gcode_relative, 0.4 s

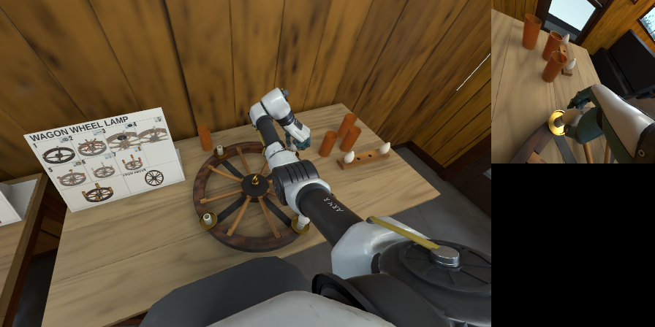R 528 -408 915, 3 0 -100, -59 -81 -2, 27, tips 14 24 124, 24 65 125, 6 65 125, -10 43 56, -22 42 51. Base. Camera 68 -29 1503, 58 -21 -78, -34 -94 0

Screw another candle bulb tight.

G91 G1 X0.8 Y-0.6 Z-0.9 A-0.7 B-0.2 C20.8 S35.1
M100 (thumb) -3.0 -18.0 3.2
M100 (index) 0.9 9.6 1.6
M100 (middle) 0.0 9.7 1.8
M100 (ring) 0.2 -1.0 0.1
